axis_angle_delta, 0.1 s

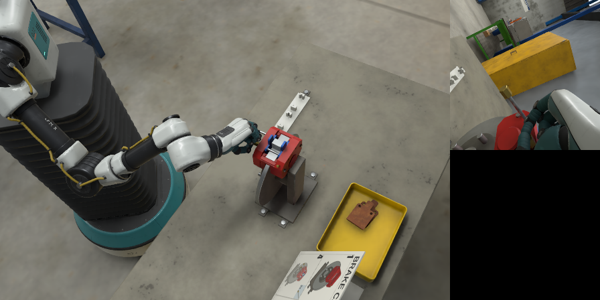R 632 -347 1006, 61 -4 -79, 58 70 42, 0, tips 20 41 106, 20 50 106, 7 45 63, -10 43 56, -22 42 51. Base. Camera 605 -937 1950, -5 53 -85, 99 -10 -13

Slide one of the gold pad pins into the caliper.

position: 0.2 -0.4 0.0; rotation: -0.59 -0.35 -0.73 0.3; thumb: 0.1 1.7 -1.1; index: 0.3 -1.5 -1.1; middle: 0.0 0.0 0.0; ring: 0.0 0.0 0.0; little: 0.1 0.0 0.0
base: 0.0 0.0 0.0
